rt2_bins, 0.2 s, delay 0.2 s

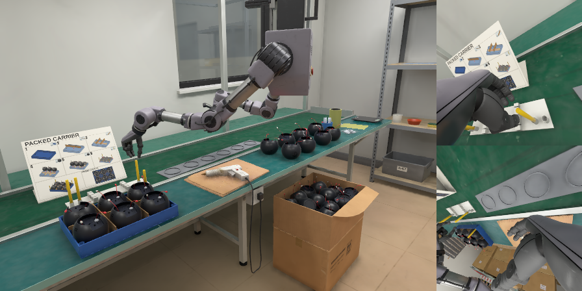R 478 -184 248, -6 98 18, 0 18 -98, 88, tips 15 -5 124, 25 98 125, 5 98 126, -15 98 122, -38 95 107. L 706 212 163, 0 0 -100, -99 16 0, 27, tips 15 -26 124, 22 -68 126, 5 -68 125, -11 -40 66, -27 -38 59. Base. Camera -123 1345 605, 32 -90 -29, -95 -32 -4

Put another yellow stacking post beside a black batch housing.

0 128 128 128 128 128 128 21 128 128 128 128 128 128 128 128 128 128 128 128 128 128 128 128 128 121 127 128 129 183 128 128 128 128 128 128 128 128 128 128 128 128 128 128 128 128 128 128
